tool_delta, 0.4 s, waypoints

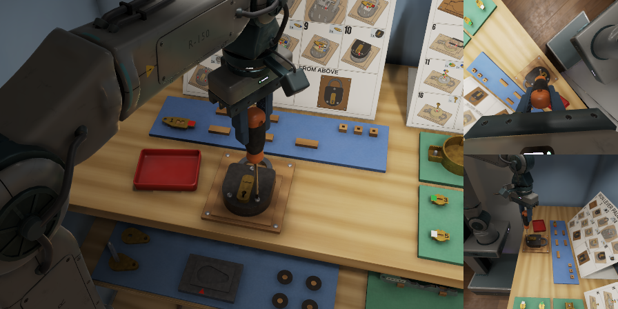R 2 514 501, 0 100 0, -76 0 -64, 31. Camera 1584, -4 75 66, 100 6 0

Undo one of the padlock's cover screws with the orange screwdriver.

R502497500500500614469
